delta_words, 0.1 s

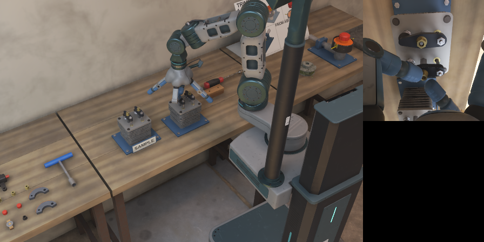R -28 1066 1348, 0 100 0, -24 0 -97, 11, tips 0 -15 128, 123 0 139, 0 15 128, -124 0 138. Base. Camera 2018, -1 66 75, 100 2 0

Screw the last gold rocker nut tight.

R right 0 ccw 29 close 3t500502500i500500500m500498500r500500500 B500500500
